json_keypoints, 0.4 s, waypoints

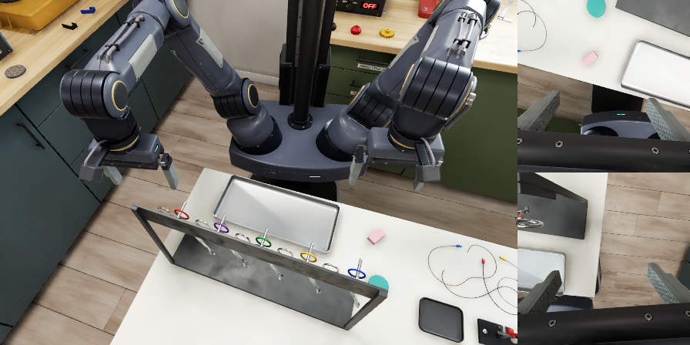R 454 -315 202, 0 0 -100, 0 -100 0, 110. L 416 158 217, 0 0 -100, 0 -100 0, 110. Camera 782 -28 730, -57 -9 -82, -12 99 -3
{"right": {"points": [453.9, -315.0, 322.5, 453.8, -250.0, 202.5, 453.8, -380.0, 202.4]}, "left": {"points": [416.5, 158.4, 337.3, 416.4, 93.5, 217.3, 416.4, 223.5, 217.3]}}

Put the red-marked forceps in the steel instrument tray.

{"right": {"points": [444.0, -301.3, 315.2, 456.2, -257.2, 195.5, 452.2, -347.1, 195.8]}, "left": {"points": [415.5, 167.7, 337.0, 415.4, 102.8, 217.0, 415.4, 232.8, 217.0]}}
